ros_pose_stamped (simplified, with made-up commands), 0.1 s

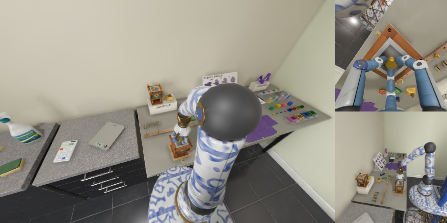R 353 -50 150, -1 1 -100, 98 22 -1, 20, tips 0 -19 146, 16 10 146, -14 7 146. Base. Camera 19 129 759, 68 -19 -70, -27 -96 0
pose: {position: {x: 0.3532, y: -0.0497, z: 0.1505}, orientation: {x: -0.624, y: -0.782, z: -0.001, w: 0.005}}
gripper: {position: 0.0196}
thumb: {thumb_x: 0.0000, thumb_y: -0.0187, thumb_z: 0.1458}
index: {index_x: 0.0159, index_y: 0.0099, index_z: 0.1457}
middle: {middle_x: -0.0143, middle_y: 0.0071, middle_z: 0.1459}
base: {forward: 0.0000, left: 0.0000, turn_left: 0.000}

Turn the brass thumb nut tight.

pose: {position: {x: 0.3532, y: -0.0497, z: 0.1513}, orientation: {x: -0.795, y: -0.607, z: 0.000, w: 0.003}}
gripper: {position: 0.0050}
thumb: {thumb_x: 0.0000, thumb_y: -0.0066, thumb_z: 0.1404}
index: {index_x: -0.0001, index_y: 0.0007, index_z: 0.1372}
middle: {middle_x: 0.0022, middle_y: -0.0010, middle_z: 0.1365}
